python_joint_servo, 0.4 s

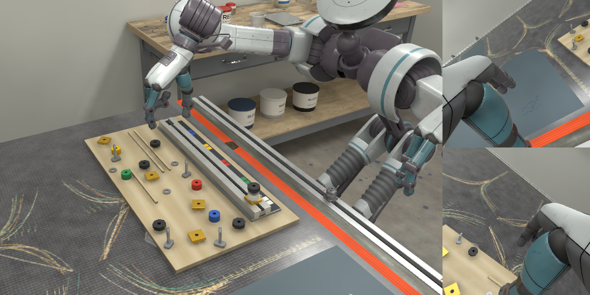R joints 136 15 -71 81 64 -92 54, 860 93 269, 0 0 -100, 99 12 0, 52, tips 22 7 153, 22 104 154, 8 54 93. L joints 37 82 47 111 87 -101 15, 534 590 283, 0 0 -100, -100 0 0, 119, tips 21 14 152, 30 -130 154, 6 -130 154. Torso joints 268. Base. Camera 1296 1041 806, -45 -73 -52, -85 52 1
right.servo_j([2.382, 0.266, -1.236, 1.406, 1.120, -1.612, 0.940])
right.gripper.move(0.052)
right.move_thumb(0.022, 0.007, 0.153)
right.move_index(0.022, 0.104, 0.154)
right.move_middle(0.008, 0.054, 0.093)
left.servo_j([0.637, 1.425, 0.818, 1.936, 1.518, -1.765, 0.261])
left.gripper.move(0.119)
left.move_thumb(0.021, 0.014, 0.152)
left.move_index(0.030, -0.130, 0.154)
left.move_middle(0.006, -0.130, 0.154)
torso.move(0.268)
base.move(0.000, 0.000, 0.000)

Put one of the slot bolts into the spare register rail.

right.servo_j([2.376, 0.150, -1.265, 1.237, 1.116, -1.480, 0.815])
right.gripper.move(0.028)
right.move_thumb(0.024, 0.024, 0.133)
right.move_index(0.025, 0.088, 0.135)
right.move_middle(0.009, 0.054, 0.094)
left.servo_j([0.643, 1.437, 0.821, 1.927, 1.528, -1.765, 0.262])
torso.move(0.261)
